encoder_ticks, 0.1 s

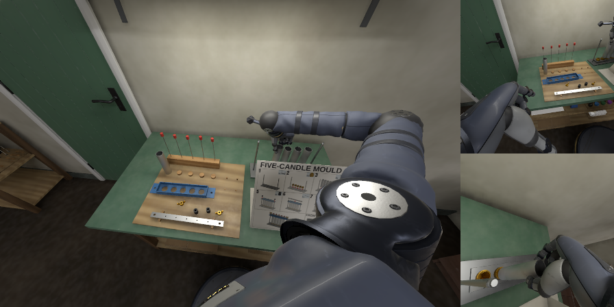R joints 64 82 -80 111 49 -99 105, 400 -521 182, -20 -5 -98, 22 -98 0, 16, tips 16 25 124, 16 67 125, 7 45 63, -10 43 56, -22 42 51. L joints 2 66 21 111 107 -86 1, 401 341 333, -25 -43 -87, -87 50 0, 72, tips 15 12 123, 16 -105 124, 6 -43 74, -10 -40 66, -22 -39 60. Torso joints 758. Base. Head -35 47. Camera 116 -46 689, 56 -39 -73, -57 -82 0
2773,2976,1139,3314,2601,924,3244,16,16,25,124,16,67,125,7,45,63,-10,43,56,-22,42,51,2070,2795,2289,3313,3266,1065,2057,72,15,12,123,16,-105,124,6,-43,74,-10,-40,66,-22,-39,60,758,0,0,2048,1651,2582

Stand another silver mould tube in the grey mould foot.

2772,2973,1139,3310,2599,926,3243,1,18,46,118,18,48,119,7,45,63,-11,42,57,-21,42,52,2070,2795,2289,3312,3266,1065,2057,72,15,12,123,16,-106,124,6,-43,74,-10,-40,66,-22,-39,60,758,0,0,2048,1651,2582
